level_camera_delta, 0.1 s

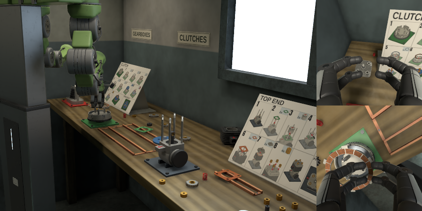R -312 453 1827, 0 100 0, -1 0 -100, 9, tips 19 -14 131, 18 11 131, -18 12 130, -18 -12 131. L -421 347 2433, 67 57 47, 57 0 -82, 28, tips 19 22 131, 18 -22 131, -18 -23 130, -18 22 131. Base. Camera 548, 0 23 97, 100 -1 0

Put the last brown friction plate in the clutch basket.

R500522498500501500491t500507496i500489494m500490495r500511494 L500500500500500500501i500500501m500500500r500500500 B500500500
